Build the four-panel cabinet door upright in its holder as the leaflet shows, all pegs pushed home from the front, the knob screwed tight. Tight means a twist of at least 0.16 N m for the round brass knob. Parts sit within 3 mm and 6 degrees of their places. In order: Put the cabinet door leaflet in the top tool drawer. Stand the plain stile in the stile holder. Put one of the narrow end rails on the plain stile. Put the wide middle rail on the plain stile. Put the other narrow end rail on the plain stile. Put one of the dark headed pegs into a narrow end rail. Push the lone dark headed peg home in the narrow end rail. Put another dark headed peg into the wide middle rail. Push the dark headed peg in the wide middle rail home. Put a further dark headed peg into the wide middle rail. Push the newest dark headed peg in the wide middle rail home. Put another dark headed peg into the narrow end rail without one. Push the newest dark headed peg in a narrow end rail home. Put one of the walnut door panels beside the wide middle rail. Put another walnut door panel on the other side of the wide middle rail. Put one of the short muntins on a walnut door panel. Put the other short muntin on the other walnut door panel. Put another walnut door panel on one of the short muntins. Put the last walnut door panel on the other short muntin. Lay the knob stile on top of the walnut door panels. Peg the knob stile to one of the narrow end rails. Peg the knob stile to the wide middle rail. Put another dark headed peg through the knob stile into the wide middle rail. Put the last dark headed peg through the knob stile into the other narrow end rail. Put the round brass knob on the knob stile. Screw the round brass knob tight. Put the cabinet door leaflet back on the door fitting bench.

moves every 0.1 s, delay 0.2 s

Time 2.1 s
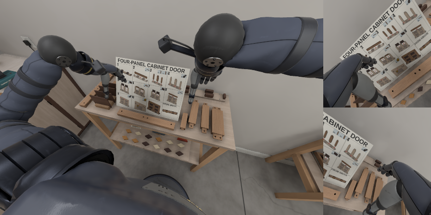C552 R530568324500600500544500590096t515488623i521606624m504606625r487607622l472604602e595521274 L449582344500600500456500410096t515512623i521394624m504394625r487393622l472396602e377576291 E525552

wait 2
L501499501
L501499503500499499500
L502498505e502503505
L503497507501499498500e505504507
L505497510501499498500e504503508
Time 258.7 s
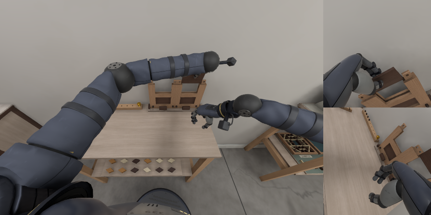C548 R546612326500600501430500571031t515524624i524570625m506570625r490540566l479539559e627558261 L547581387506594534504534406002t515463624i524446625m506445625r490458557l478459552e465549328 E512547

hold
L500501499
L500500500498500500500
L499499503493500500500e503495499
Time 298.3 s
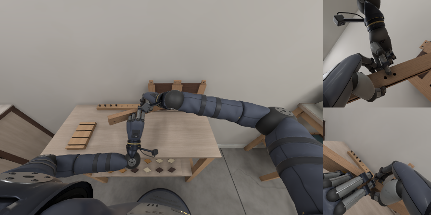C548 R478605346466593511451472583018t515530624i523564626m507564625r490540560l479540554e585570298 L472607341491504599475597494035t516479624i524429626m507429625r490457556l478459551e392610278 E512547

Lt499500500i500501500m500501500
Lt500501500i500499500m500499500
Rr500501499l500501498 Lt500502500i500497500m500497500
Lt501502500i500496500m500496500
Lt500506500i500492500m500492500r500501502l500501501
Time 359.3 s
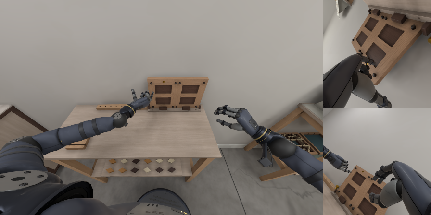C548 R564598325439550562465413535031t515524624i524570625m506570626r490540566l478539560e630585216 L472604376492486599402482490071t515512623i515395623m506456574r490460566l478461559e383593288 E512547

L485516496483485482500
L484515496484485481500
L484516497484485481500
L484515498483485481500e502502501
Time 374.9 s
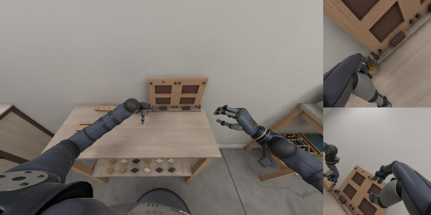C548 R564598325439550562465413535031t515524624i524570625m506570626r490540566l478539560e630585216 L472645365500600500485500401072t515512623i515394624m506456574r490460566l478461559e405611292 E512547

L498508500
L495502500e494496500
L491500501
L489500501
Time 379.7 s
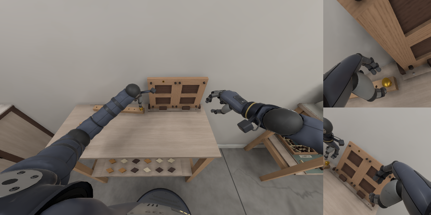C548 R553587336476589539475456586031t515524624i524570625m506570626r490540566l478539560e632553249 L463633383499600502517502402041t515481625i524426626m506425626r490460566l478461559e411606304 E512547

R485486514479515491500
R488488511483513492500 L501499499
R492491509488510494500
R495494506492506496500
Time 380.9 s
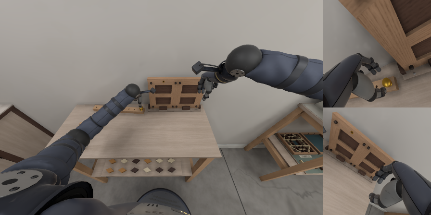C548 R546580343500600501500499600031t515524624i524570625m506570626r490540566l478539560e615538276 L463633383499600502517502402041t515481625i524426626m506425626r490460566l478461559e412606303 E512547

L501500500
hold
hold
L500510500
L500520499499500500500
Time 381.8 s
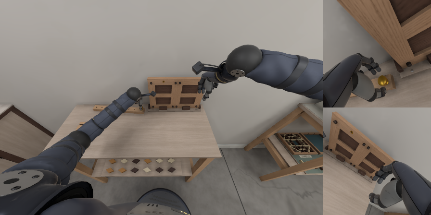C548 R546580343500600501500499600031t515524624i524570625m506570626r490540566l478539560e615538276 L464640383499600501517501401041t515481625i524426626m506425626r490460566l478461559e412608302 E512547

hold
hold
Lt500494500i500506500m500506500
hold
Lt500494500i500507500m500506500
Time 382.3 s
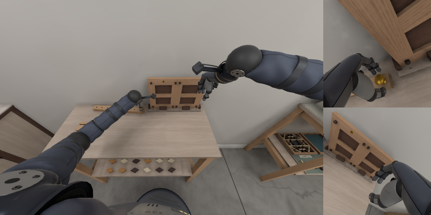C548 R546580343500600501500499600031t515524624i524570625m506570626r490540566l478539560e615538276 L463643383499600501517501402041t515481625i524426626m506425626r490460566l478461559e412608301 E512547

Lt499494500i500507500m500506500
Lt499495500i500507500m500506500
Lt500494500i500507500m500506500
Lt500499499i500501499m500506499
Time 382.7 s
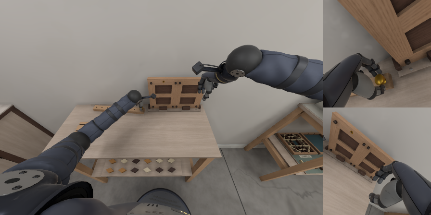C548 R546580343500600501500499600031t515524624i524570625m506570626r490540566l478539560e615538276 L463643383499600501517501402024t515474625i524435626m506434626r490460566l478461559e412608301 E512547

Lt501493498i499505498m500502498
Lt501486496i498507498m500504498r500499498l501499498
Lt502481495i498509498m500505498r500500497
L500496500m500506497r500500497l501500497
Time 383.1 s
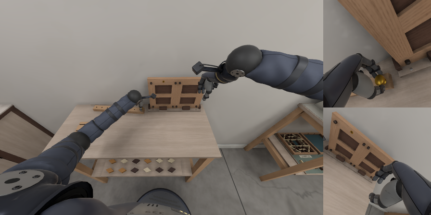C548 R546580343500600501500499600031t515524624i524570625m506570626r490540566l478539560e615538276 L463643383499600501517501402022t515474625i524437626m506437626r490460566l478461559e412608301 E512547

L500490500i499510497m500507497r500500497l500500498
L500483500501500500500r500500497l500500498
L501476499502499500500r500500497l500500498
L503472498507499499500t502482495i498510497r500500497l501499498
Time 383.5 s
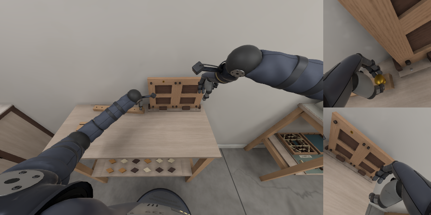C548 R546580343500600501500499600031t515524624i524570625m506570626r490540566l478539560e615538276 L463641383499600501517501402021t515472625i524436626m506436625r490460562l479460556e412608301 E512547

L506473496515498497500m500507497l501499498
L510474494521496496500i498511496m500508497r500499497l500499498
L514473492525496496500l500500498
L519474491527496496500e501512486
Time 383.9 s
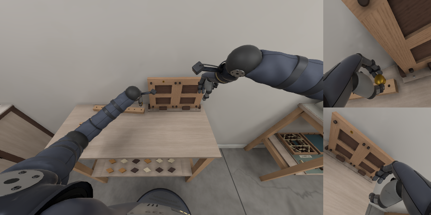C548 R546580343500600501500499600031t515524624i524570625m506570626r490540566l478539560e615538276 L465630383501599513519513403020t515472625i524437626m506436625r490460559l479460554e410607301 E512547

L523475491527495495500t502481494i498510497r500499499l500499499e507514488
L525477491528495495500e514516489
L528479491528495495500e519518489
L529480490528495495500r499499499e524518491
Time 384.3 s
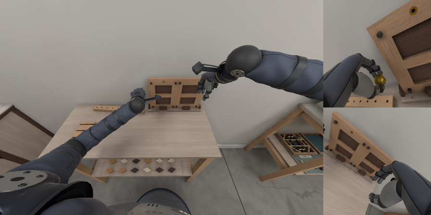C548 R546580344500600501500499600031t515524624i524570625m506570626r490540566l478539560e615538276 L472618381506586550528547416020t514472625i525437626m507437625r490459557l479459552e410613295 E512547

L530481490528495496500e527516493
L531482491528496496500e529513496
L532482492528496495500e531510500
L530482492528495495500e532506504
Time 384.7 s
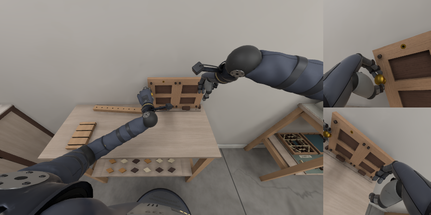C548 R546580343500600501500499600031t515524624i524570625m506570626r490540566l478539560e615538276 L486607377506553584539577449020t515472624i524437626m507437625r490458556l478458551e423622291 E512547

L528482493526495496500
L524484495523497497500
L518487500519498497500
L511491506512498498500
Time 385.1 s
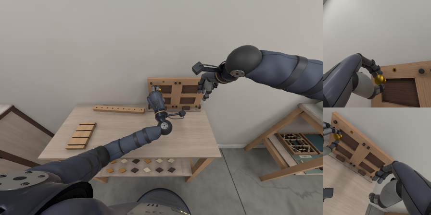C548 R546580343500600501500499600031t515524624i524570625m506570626r490540566l478539560e615538276 L499597374502516599547587485020t515472624i524437626m507437625r490458556l478458551e437623293 E512547

L505495513505499499500t503481495r500499500
L502499512
L500500506500500500500
hold
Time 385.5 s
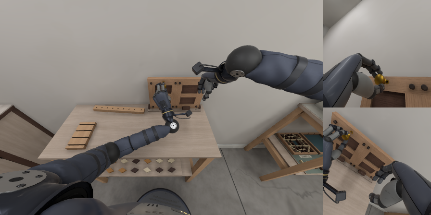C548 R546580343500600501500499600031t515524624i524570625m506570626r490540566l478539560e615538276 L503593377500500600550587499020t515472624i524437626m507437625r490458556l478458551e442621296 E512547

hold
hold
hold
L499500503502501500500
L498500505503503500500
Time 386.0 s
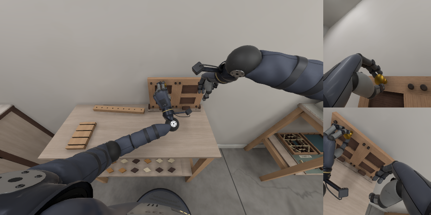C548 R546580343500600501500499600031t515524624i524570625m506570626r490540566l478539560e615538276 L503593378500500600550587500020t515472625i524437626m507437625r490457556l478458551e443621296 E512547

L498500505
L499499504501501502500
L500499503500500511500
L500499502500500524500
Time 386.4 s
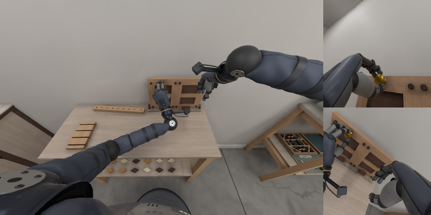C548 R546580343500600501500499600031t515524624i524570625m506570626r490540566l478539560e615538276 L503594380503498600550587500020t515472625i524437626m507437625r490457556l478458551e441620297 E512547

L499499502500500538500
L499499503500500549500e451480510
L500499502499500555500
L500499502499500556500
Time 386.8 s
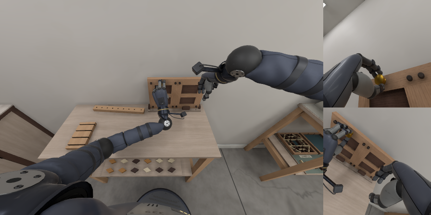C548 R546580343500600501500499600031t515524624i524570625m506570626r490540566l478539560e615538276 L503593381503499600517598501020t515472625i524437626m507437625r490457556l478458551e432618299 E512547

L500500500499501554500e456467509
L501500500499501553500
L501500500500501551500e471458515
L501500500499501549500
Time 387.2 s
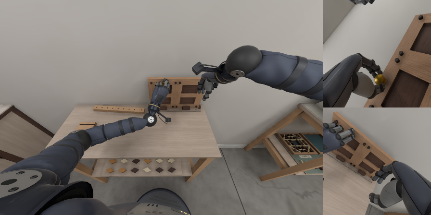C548 R546580344500600501500499600031t515524624i524570625m506570626r490540566l478539560e615538277 L503593382503502600440580500020t516472625i524436626m507437625r490457556l478458551e411605304 E512547

L500500500499500549500e486442524
L500500500499500549500
L500500500499500549500
L501501500498500552500e518432526
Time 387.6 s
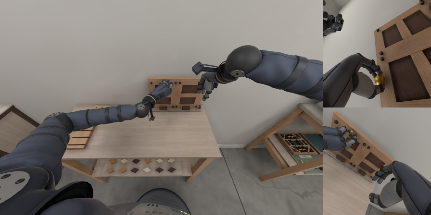C548 R546580344500600501500499600031t515524624i524570625m506570626r490540566l478539560e616538276 L503593382501503600401516501020t516472625i524436626m506437625r490457556l478458551e402585312 E512547

L500501500498500555500
L500501500498500556500
L500501501498499556500e554444517
L500501501498499555500
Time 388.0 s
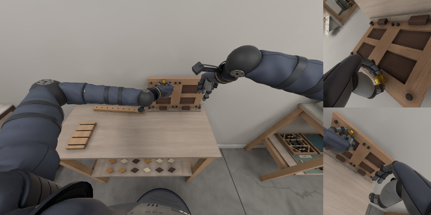C548 R546580344500600501500499600031t515524624i524570625m506570626r490540566l478539560e615538277 L503593382499502600419442500020t516472625i524436626m506437625r490457556l478458551e410556323 E512547

L500501500499499555500t501481494m499506498
L500501500499499555500
L500501500499499555500e560496502
L500501500499499555500e551514502
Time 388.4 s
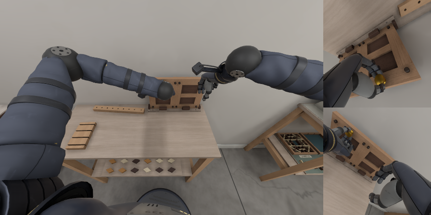C548 R546580344500600501500499600031t515524624i524570625m506570626r490540566l478539560e615538277 L503593382498500600489401500020t516472625i524437626m506437625r490457556l478458551e434536328 E512547

L500501499499499555500
L500501497499499555500
L500501497500499550500e543514493
L500500497500499539500e524520497
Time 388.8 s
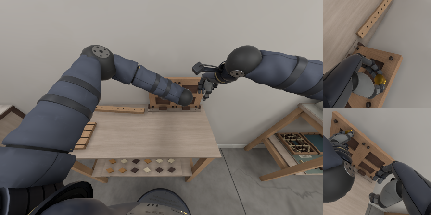C548 R546580343500600501500499600031t515524624i524570625m506570626r490540566l478539560e615538276 L503593382498498600567426500020t515472625i524436626m505437625r490457556l478458551e458537328 E512547

L500500498500499526500e509519500
L499500499500500513500
hold
hold
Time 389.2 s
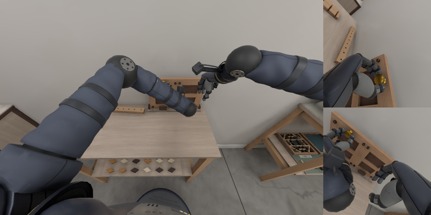C548 R546580343500600501500499600031t515524624i524570625m506570626r490540566l478539560e615538276 L503593381499497600597478501020t515472625i524436626m505437625r490457556l478458551e469544326 E512547

hold
hold
hold
hold
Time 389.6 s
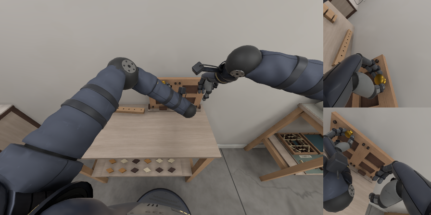C548 R546580343500600501500499600031t515524624i524570625m506570626r490540566l478539560e615538276 L503593381499496600598481500020t515472625i524436626m505437625r490457556l478458551e470544326 E512547

L500499500498501499500t501483495e494501502
L500499501497501497500t500492498i499505499m500503499e490501503
L499499501498501488500t500501500i500499500m500499500
L500500500499501477500t500502500i500498500m500498500
L500500500500501463500t501503500i500497500m500497500
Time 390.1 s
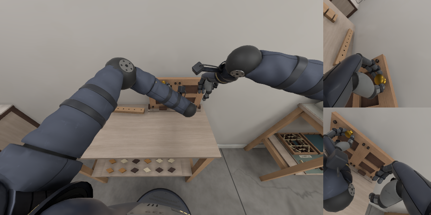C548 R546580343500600501500499600031t515524624i524570625m506570626r490540566l478539560e615538276 L503593381500499600598479500021t515472625i524436626m505436625r490457556l478458551e468545327 E512547

L500500500501500452500t501503500i500496500m500496500
L499500500501500448500t501505500i500493500m500495500r500501502l500501501
L499500500501501447500t500503500i499495500m500496500r500500504l500500503
L499500500500501447500m501497500r500501504l500501503
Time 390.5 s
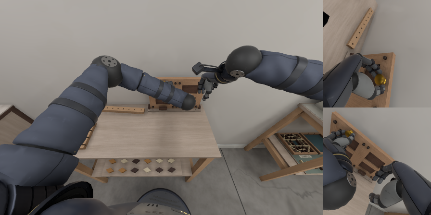C548 R546580343500600501500499600031t515524624i524570625m506570626r490540566l478539560e615538276 L503594381500500600574433500027t515475625i524433626m505433625r490457556l478458551e455545329 E512547

L499500500500501447500r500503504l501503504
L500500500501501447500r500502504l501502505
L500500500501501447500r500502504
L500501500501501447500i500501500r500500502e451533482
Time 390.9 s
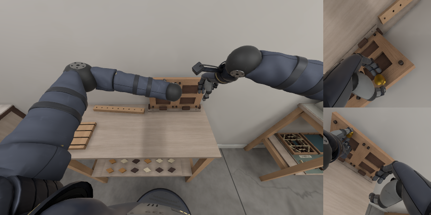C548 R546580343500600501500499600031t515524624i524570625m506570626r490540566l478539560e615538276 L503593381500500600502400500035t515478625i523428626m506428625r490459561l478460555e431551330 E512547

L499501499501501447500r500500502l500500502
L499501499501501447500l500500501
L500501499502501448500
L501501499502501449500r500500501
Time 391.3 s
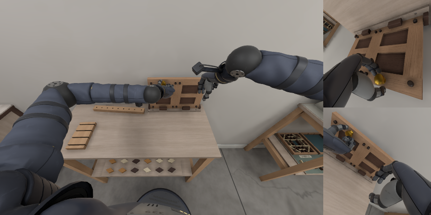C548 R546580343500600501500499600031t515524624i524570625m506570626r490540566l478539560e615538276 L503593381499500600422437500035t515478625i523429626m506428626r490460565l479461559e407571320 E512547

L501502499502501451500
L501502499502501455500e508568462
L501502499501500458500
L500502499501500459500e533566456
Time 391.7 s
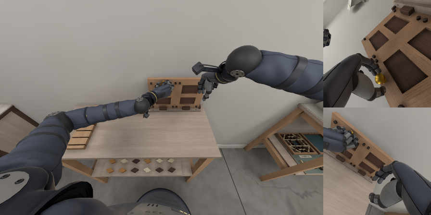C548 R546580343500600501500499600031t515524624i524570625m506570626r490540566l478539560e616538276 L503593381500500600400500500035t515478625i523429626m507428626r490460566l478461560e403591309 E512547

L499504499501500461500e540558456
L500504499501499464500e539542466
L501503500501499462500e534524482
L502502500501499456500
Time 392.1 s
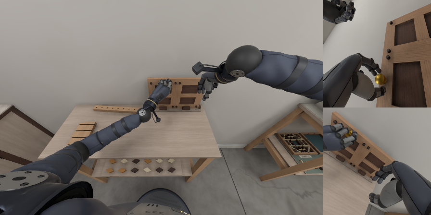C548 R546580343500600501500499600031t515524624i524570625m506570626r490540566l478539560e615538276 L502593382501501600423563500035t515478625i523429626m507428626r490460566l478461560e418621288 E512547

L502501499502500450500
L502500499502500448500
L503500499501500447500
L502500499500500446500
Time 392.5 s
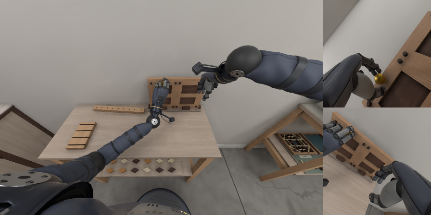C548 R546580343500600501500499600031t515524624i524570625m506570626r490540566l478539560e615538276 L502593382500500600480598500035t515478625i523429626m507428626r490460566l478461560e434627286 E512547

L501501499500500446500
L501501499500500447500e550496499
L501501500500500450500e536490510
L501500500499499459500e521488516
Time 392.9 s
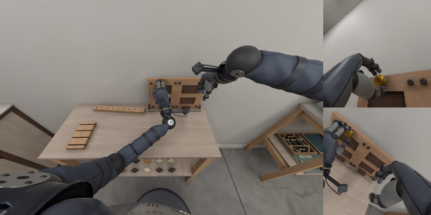C548 R546580343500600501500499600031t515524624i524570625m506570626r490540566l478539560e615538276 L503593381501499600557582500035t515478625i523429626m506428626r490460566l478461560e456627285 E512547

L501500500499499472500e512490513
L500501500499500486500
hold
hold
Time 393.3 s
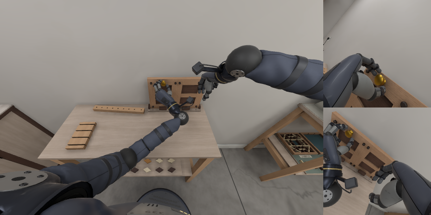C548 R546580343500600501500499600031t515524624i524570625m506570626r490540566l478539560e615538276 L503593381500499600590544500035t515478625i523429626m507428626r490460566l478461560e462623289 E512547

hold
Lt500494500i500507500m500505500
hold
Lt500494500i500508500m500506500
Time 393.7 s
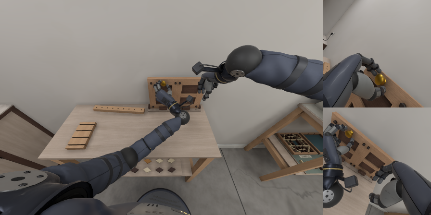C548 R546580344500600501500499600031t515524624i524570625m506570626r490540566l478539560e615538276 L503593381500500600591541500035t515478625i523429626m506428626r490460566l478461560e462623289 E512547

Lt500494500i500505500m500506500
Lt500499500i500502499m500506500
Lt500498499i500504498m500501499
Lt500493498i499507498m500502498r500499499
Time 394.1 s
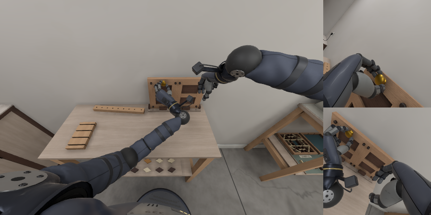C548 R546580344500600501500499600031t515524624i524570625m506570626r490540566l478539560e615538276 L503593381500500600591541500023t515474625i524435626m507436626r490460566l478461560e462623290 E512547

Lt501488497i499509498m500503498r500500497l501500498
L501499500500500503500t501485496i499510498m499505498e495498505
L501499500500500514500r500500497l501500497e483496512
L500499501500500527500r500500497
L499500501499500540500t502487497r500500497l501500497e462498511
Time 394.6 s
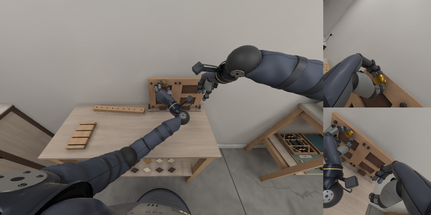C548 R546580344500600501500499600031t515524624i524570625m506570626r490540566l478539560e615538276 L503593381500500600589545500021t514472624i525437626m506436625r490460563l479461558e461623290 E512547

L499499500499500549500r500500497
L499499500500500552500
L500500500500500553500r500499497l500500498e450493503
L500500500499501553500
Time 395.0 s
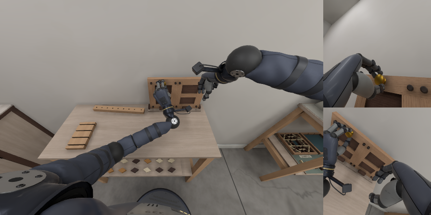C548 R546580343500600501500499600031t515524624i524570625m506570626r490540566l478539560e615538276 L503593381500500600545589500021t515472625i525437626m506437625r490460560l479461555e446622295 E512547

L499500499499501553500
L499500500499500553500m501504499r500499498l500499499
L500500500499500553500e455473509
L500500500499501551500
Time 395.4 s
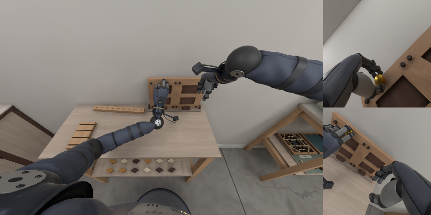C548 R546580344500600501500499600031t515524624i524570625m506570626r490540566l478539560e615538276 L503593382499500600467594499020t515472625i525437626m506437625r490459558l479461553e424617298 E512547

L499500500499501549500i497510497r499498499l500499499e467464515
L500500500499501548500
L501499501499501548500e480443528
L500499501498501549500
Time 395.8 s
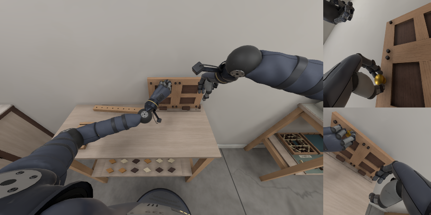C548 R546580344500600501500499600031t515524624i524570625m506570626r490540566l478539560e615538276 L503593382499499600411545499021t515472625i525437626m506436625r490458556l478459552e408604303 E512547

L499500500498500550500
L500500500498500551500
L500500500498500553500e523435528
L500500500498500554500
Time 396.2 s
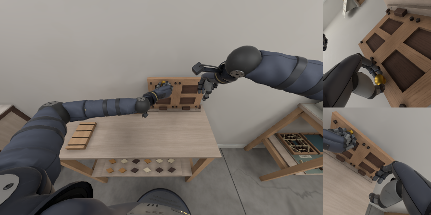C548 R546580343500600501500499600031t515524624i524570625m506570626r490540566l478539560e615538276 L503593382500499600404473499021t515472625i524437626m506436625r490457556l478459551e403578315 E512547

L500500500498500554500
L500499500498500553500
L500499500498499553500e554459512
L500500500499499553500
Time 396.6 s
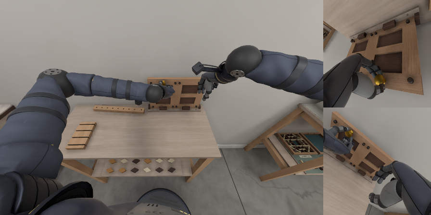C548 R546580343500600501500499600031t515524624i524570625m506570626r490540566l478539560e615538276 L503593382500499600454411500021t515472625i524437626m506436625r490457556l478459551e416553326 E512547

L501500500499500553500
L501500500499500553500
L501500499499499552500
L501499499499499552500
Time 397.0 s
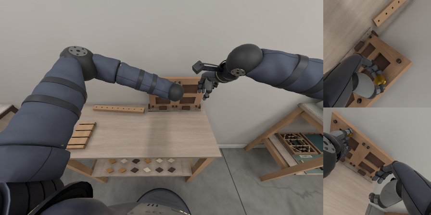C548 R546579343500600501500499600031t515524624i524570625m506570626r490540566l478539560e615538276 L502593382501500600533406499021t515472625i524437626m506436625r490457556l478459551e440538329 E512547

L501500500499500552500
L501500500500500545500
L501500499500500534500e523514497
L500500499500499520500e507515501
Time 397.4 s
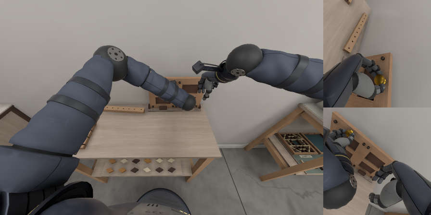C548 R546579343500600501500499600031t515524624i524570625m506570626r490540566l478539560e615538276 L503593382501500600590457500021t515472625i524437626m506436625r490457556l478459551e464537326 E512547

L499501500500499508500
L500500500
Lt500487496l500499500
hold
